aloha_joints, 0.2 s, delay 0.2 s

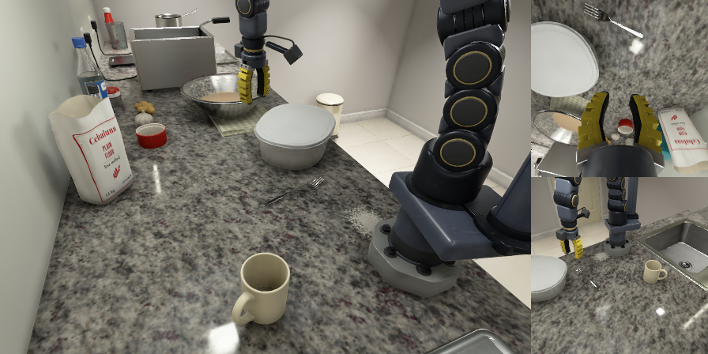R joints 43 8 -3 24 1 18 8, 292 -276 257, -3 -10 -99, 75 66 -9, 31. Camera 343 365 484, -10 -81 -58, -99 11 2
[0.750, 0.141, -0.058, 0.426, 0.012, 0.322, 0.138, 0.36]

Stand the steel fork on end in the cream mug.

[0.775, 0.130, -0.161, 0.495, 0.204, 0.247, 0.559, 0.34]
